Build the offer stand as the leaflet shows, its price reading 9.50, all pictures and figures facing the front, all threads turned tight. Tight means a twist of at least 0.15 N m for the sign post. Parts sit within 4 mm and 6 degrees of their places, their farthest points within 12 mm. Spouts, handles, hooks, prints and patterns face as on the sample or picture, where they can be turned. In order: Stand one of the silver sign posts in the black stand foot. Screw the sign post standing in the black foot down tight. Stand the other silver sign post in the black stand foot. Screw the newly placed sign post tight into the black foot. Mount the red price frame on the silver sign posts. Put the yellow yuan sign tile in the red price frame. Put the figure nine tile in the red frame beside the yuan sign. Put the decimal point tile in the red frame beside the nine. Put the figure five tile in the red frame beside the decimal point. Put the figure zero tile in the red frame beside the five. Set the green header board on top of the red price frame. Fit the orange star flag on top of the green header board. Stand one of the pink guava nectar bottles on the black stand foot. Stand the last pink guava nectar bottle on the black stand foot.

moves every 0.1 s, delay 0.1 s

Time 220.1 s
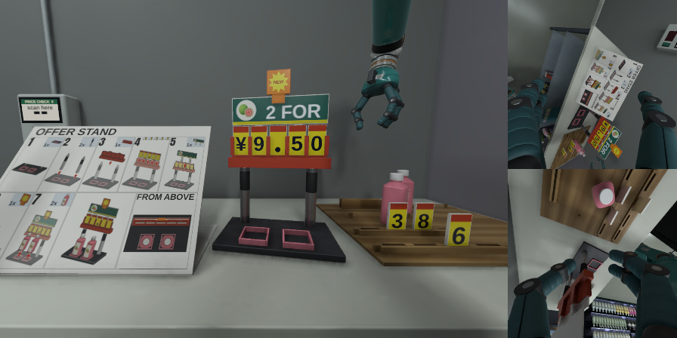C506 R586485376480597488545498411046t500468645i512531647m488531647e555419320 L401453233487575565467435568126t500575645i512426647m488426647e412448130 E454506

R535546504502489500500
R534536498502492500500
R530525494501494500500
R522515494501496500500
R514509496501498500500
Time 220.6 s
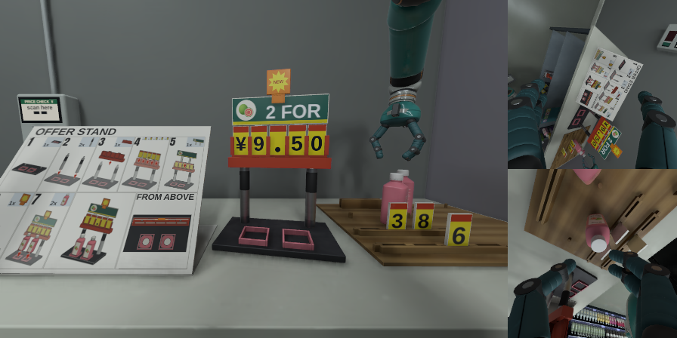C506 R604505376482597487560500420046t500468645i512531647m488531647e569431327 L401453233487575565467435568126t500575645i512426647m488426647e411448130 E454506

R506504498
hold
R500500500
hold
R500501500
R498507499
R497514499500499499500
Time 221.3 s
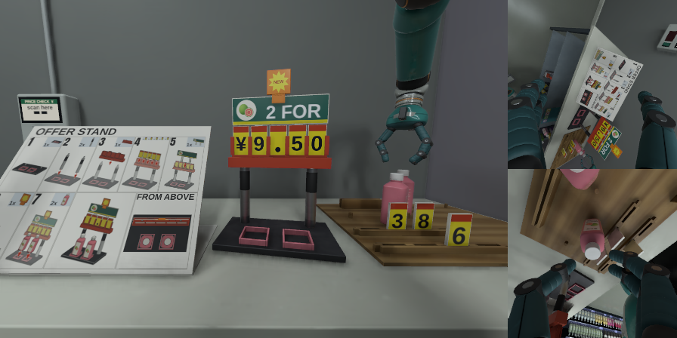C506 R606506375482597487560501420046t500468645i512531647m488531647e570431327 L401454233487575565467435568126t500575645i512426647m488426647e411448130 E454506

R495521498
R495523497499499500500e500504502
R496519498499499500500
R498513499
R499506499
